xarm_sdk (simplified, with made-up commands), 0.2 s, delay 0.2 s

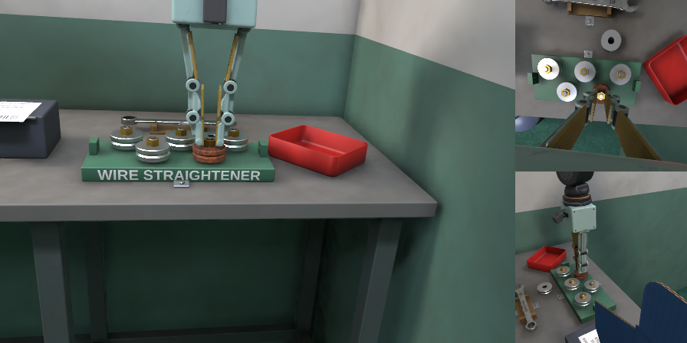R 845 421 77, 0 0 -100, 100 -6 0, 18. Camera 789 -317 307, 17 91 -37, 99 -16 7
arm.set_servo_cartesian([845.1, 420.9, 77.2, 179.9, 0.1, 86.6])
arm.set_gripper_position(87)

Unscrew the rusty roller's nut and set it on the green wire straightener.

arm.set_servo_cartesian([845.0, 421.0, 77.2, 179.9, 0.1, 125.9])
arm.set_gripper_position(69)
